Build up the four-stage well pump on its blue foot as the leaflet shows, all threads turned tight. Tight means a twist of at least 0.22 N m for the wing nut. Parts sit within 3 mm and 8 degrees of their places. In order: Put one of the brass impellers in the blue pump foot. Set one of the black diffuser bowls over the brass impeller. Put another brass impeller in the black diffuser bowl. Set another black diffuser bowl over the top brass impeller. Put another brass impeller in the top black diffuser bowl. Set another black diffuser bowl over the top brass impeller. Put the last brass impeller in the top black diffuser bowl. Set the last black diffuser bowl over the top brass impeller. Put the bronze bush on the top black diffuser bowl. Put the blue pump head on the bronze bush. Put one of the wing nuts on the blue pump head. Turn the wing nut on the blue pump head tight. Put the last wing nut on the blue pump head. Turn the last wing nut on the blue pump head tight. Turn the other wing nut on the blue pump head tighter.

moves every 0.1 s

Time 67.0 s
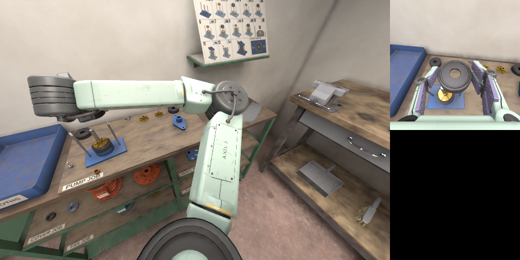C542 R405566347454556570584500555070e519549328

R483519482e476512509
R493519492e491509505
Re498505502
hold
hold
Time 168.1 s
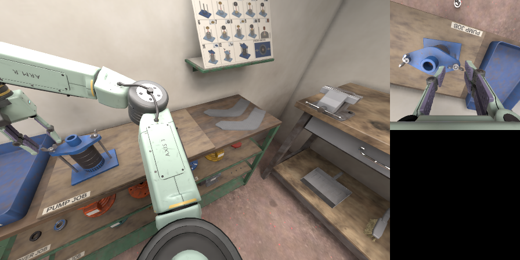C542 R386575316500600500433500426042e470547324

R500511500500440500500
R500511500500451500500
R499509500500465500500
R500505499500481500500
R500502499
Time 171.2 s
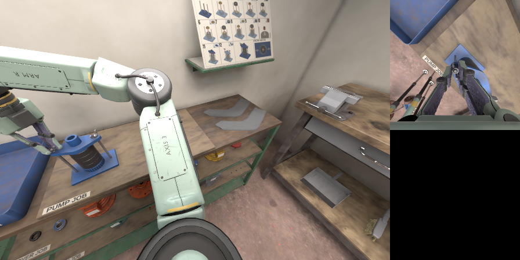C542 R386579315500600500534500594013e474539322

R501500500500562500500e499500500
R501500500500562500500e500499499
R501500500500563500500e499501500
R501500500500561500500e499501500
R501500500500562500500e500498499
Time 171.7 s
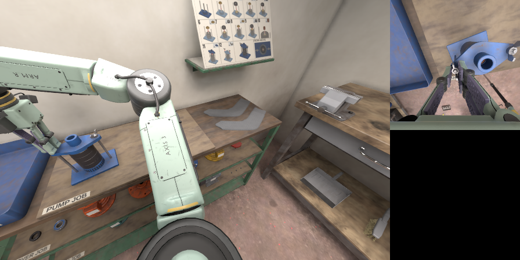C542 R386579316500600501599500511013e474539322

R501500500500561500500e499500500
R501500500500561500500
R501500500500560500500
R501500500500549500500e503490496
R501500501500536500500
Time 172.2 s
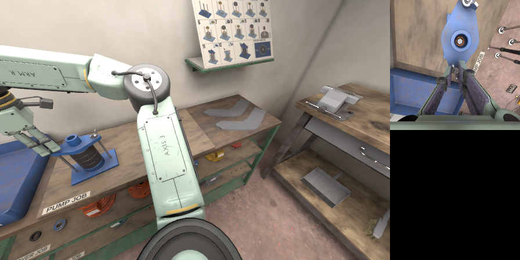C542 R386579316500600501561500421013e474536320

R501499500500519500500
hold
hold
hold
R500496500500491500529
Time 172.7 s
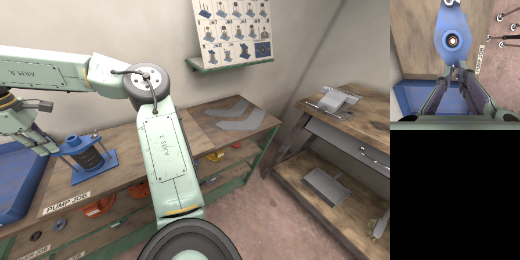C542 R386580316500600501547500412013e474536320

R500491500500479500500
R501487500500461500500
R500488499500447500500
R500492499500440500500
R500495499500438499500
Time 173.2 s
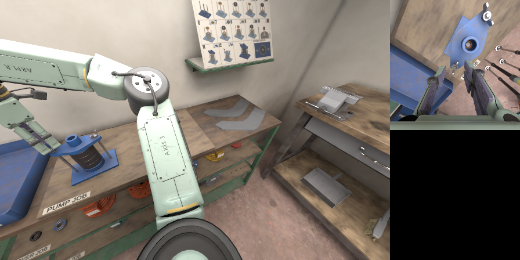C542 R386574316500600500594500465042e473538321

R501498499500438499500
R500500500500438500500e494516506
R501501500500439500500
R501500500500438500500
R501500499500438500500
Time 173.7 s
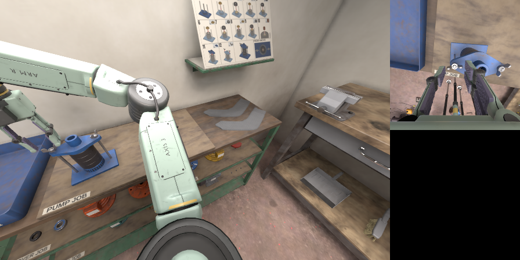C542 R386574315500600500572500569042e470546324

R501500500500439499500e499501500
R500500501500438499500
R500499501500438500500e500501500
R500501501500438500500e502499500
R501500501500439500500
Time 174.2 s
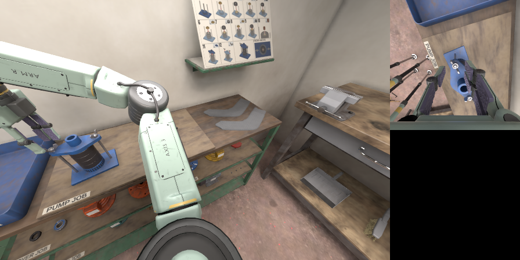C542 R387574316500600500471500596042e470546324

R501499500500439500500e501498500
R500500500500438500500e501498500
R500500501500437500500
R499500501500438499500e499499499
R499501501500439499500
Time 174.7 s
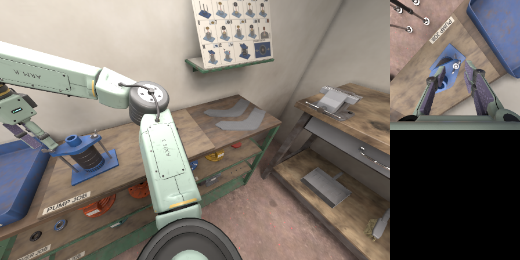C542 R387574316500600500402500517042e470547324

R499500500500438500500e498503500
R499502500500438500500e501500500
R499504501500438500500
R500508500500439500500e499507503
R499512500500439500500e501507503
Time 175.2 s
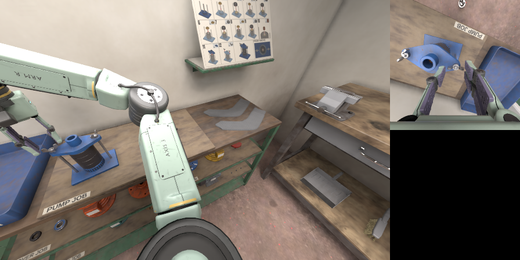C542 R386576316500600500441500419042e469549325

R499511500500452500500e503500501
R500508500500465500500e502500501
R501505500500481500500
R500503500500493500500
hold
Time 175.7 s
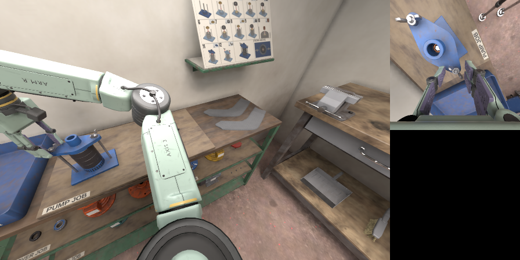C542 R386579316500600500491500400042e470549325

hold
R500499500500501500460
R500499500500503500460
R500500500500505500460
R500500500500507500463
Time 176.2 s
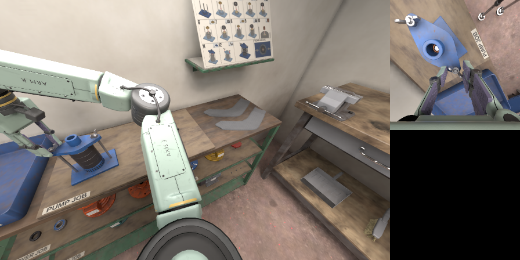C542 R386579316500600500487500401031e470549325

R501500501500514500500
R502500503500523500500
R502500502500538500500
R501500501500553499500
R502500501500560499500
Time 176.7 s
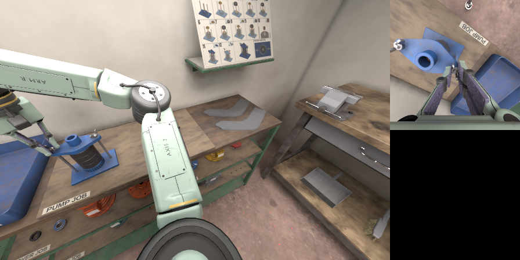C542 R386579316500600500439500421013e471546324

R502500501501562500500
R502500501501563500500
R502500501500563500500
R502500501500562500500
R502500500500562500500e503495499
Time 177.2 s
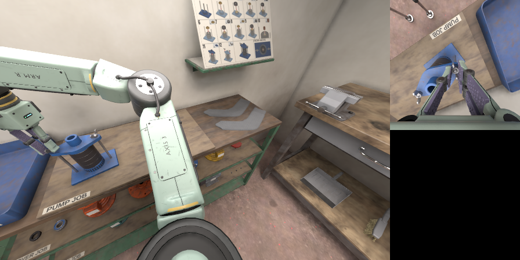C542 R386579316500600500402500518013e474539322

R502500500500562500500e501501501
R502500500500561500500e500502501
R502500500500561500500e502498499
R502500500500563500500e501501501
R502500500500563500500
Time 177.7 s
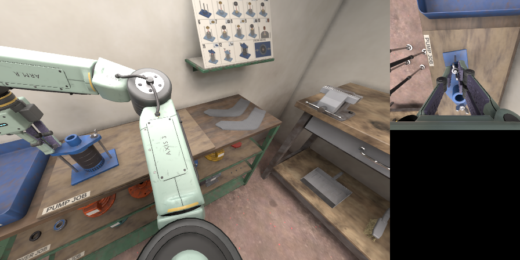C542 R386579316500600500460500592013e474539322

R502500499500563500500e500501501
R501500499500561499500
R501500499500562499500e498503501
R501500499500561499500e499501500
R501500500500561499500e499502501
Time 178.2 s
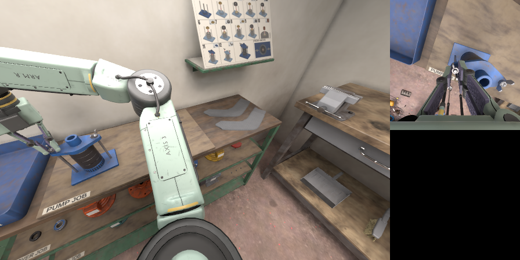C542 R386579315500600500571500570013e474540322

R501500500500563500500e500498499
R501500500500562500500e500498499
R501500500500563500500e499500500
R500500500500562500500e499501500
R500500500500562500500e498502501
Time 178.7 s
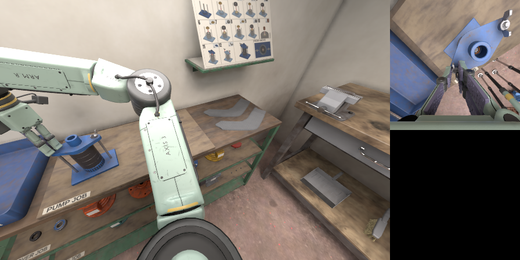C542 R386580316500600501598500479013e474539322

R500500500500559500500
R501500500500549500500
R501500500500535500500
R500500500500519500500
R500500500
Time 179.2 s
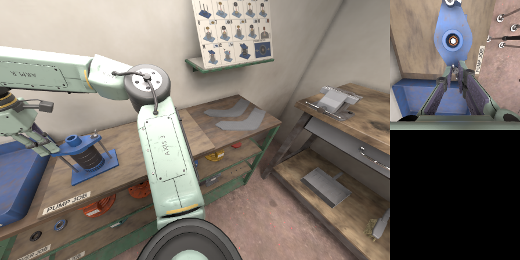C542 R386580316500600501547500412013e474536320

hold
hold
R500496500500490500529
R500492500500478500500
R500488500500461500500e495509503
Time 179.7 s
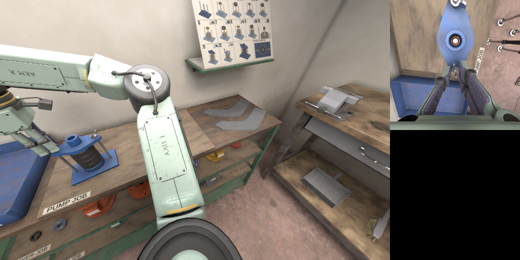C542 R386578316500600501559501419021e474537320

R500489499500448500500
R500491499500440500500
R501495499500438499500
R501497500500437499500
R501500500500437499500
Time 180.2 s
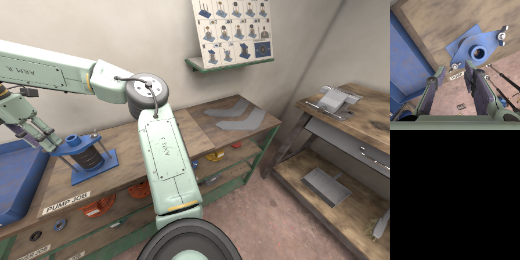C542 R386574315500600500600500509042e471542323

R501500500500438500500
R501500499500438500500
R500500500500438500500e499503501
R501501500500438500500
R501500501500438500500
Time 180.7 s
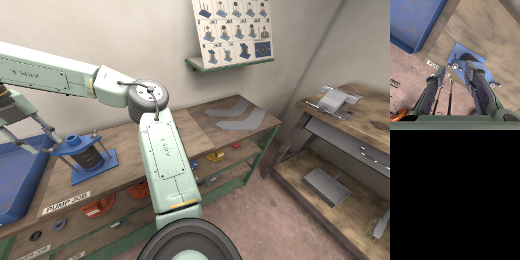C542 R386574315500600500536500593042e470546324

R501500501500439499500e501499500
R500500500500437499500
R500500500500439500500e502497499
R500500501500439500500e502498499
R500500502500438500500
